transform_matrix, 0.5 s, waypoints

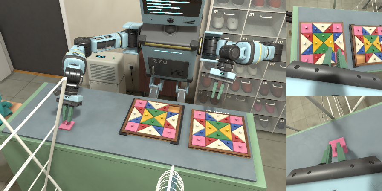R 728 -387 66, 49 -5 -87, -9 -100 1, 16. L 524 284 176, 54 -14 -83, -24 -97 1, 15. Base. Camera 1488 163 858, -78 -18 -60, -24 97 1
right matrix: 0.867 -0.090 0.491 0.728 -0.075 -0.996 -0.049 -0.387 0.493 0.005 -0.870 0.066; gripper: 0.016
left matrix: 0.804 -0.239 0.545 0.524 -0.193 -0.971 -0.140 0.284 0.562 0.007 -0.827 0.176; gripper: 0.015
base: 0.000 0.000 0.000

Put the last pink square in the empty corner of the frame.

right matrix: 0.861 -0.132 0.491 0.730 -0.110 -0.991 -0.073 -0.396 0.496 0.008 -0.868 0.063
left matrix: 0.804 -0.239 0.545 0.524 -0.193 -0.971 -0.140 0.284 0.562 0.008 -0.827 0.175
